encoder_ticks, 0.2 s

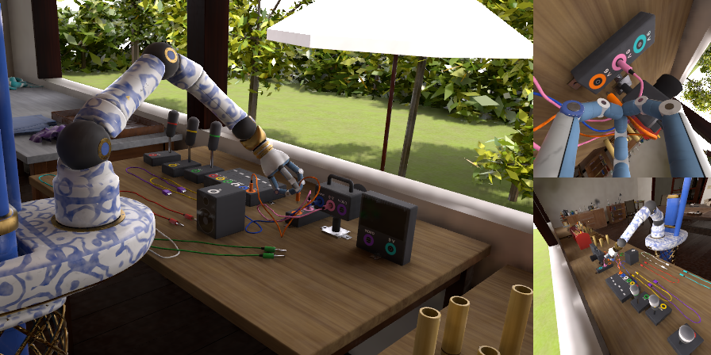R joints -27 56 -30 85 -36 33 103, 676 -85 864, 34 -62 -70, 34 -62 71, 1, tips 0 -7 129, 9 3 133, -9 3 133. Torso joints 515. Base. Camera -429 -1058 1376, 67 68 -31, 72 -69 5
1738,2688,1706,3020,1638,2422,3220,1,0,-7,129,9,3,133,-9,3,133,515,0,0,2048

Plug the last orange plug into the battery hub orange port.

1737,2704,1703,3019,1638,2409,3229,0,0,-4,128,-3,-1,124,3,-1,124,516,0,0,2048
